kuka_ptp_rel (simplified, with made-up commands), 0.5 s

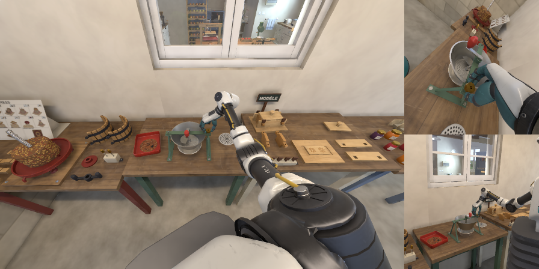R joints 38 28 70 56 -94 -62, 546 -355 186, -1 -1 -100, 51 86 -1, 25, tips 15 29 125, 24 68 125, 6 70 125, -10 40 66, -22 39 60. Torso joints 456. Base. Head -29 47. Camera 61 -41 760, 60 -33 -73, -48 -87 0

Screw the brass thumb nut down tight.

PTP_REL {A1 -14.51, A2 -6.85, A3 21.67, A4 -35.50, A5 13.78, A6 58.73}
GRIP(6.8)
SET_thumb({thumb_x 2.3, thumb_y 21.2, thumb_z -8.7})
SET_index({index_x -2.3, index_y -16.3, index_z -3.8})
SET_middle({middle_x 0.0, middle_y -12.4, middle_z -4.0})
SET_ring({ring_x 0.1, ring_y 0.1, ring_z -3.9})
SET_little({little_x 1.3, little_y 0.6, little_z -4.1})
